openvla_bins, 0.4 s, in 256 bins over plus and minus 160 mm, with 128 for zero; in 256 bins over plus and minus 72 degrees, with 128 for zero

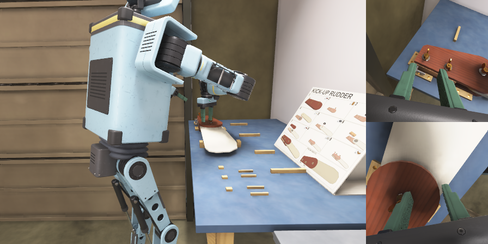R 133 -17 1255, 2 97 23, -74 17 -66, 48. L 9 -148 1434, 81 49 32, 25 22 -94, 35. Base. Camera 348, -2 -97 -23

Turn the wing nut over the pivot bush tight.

121 122 156 128 128 128 111 128 128 128 128 128 128 81 128 128 128
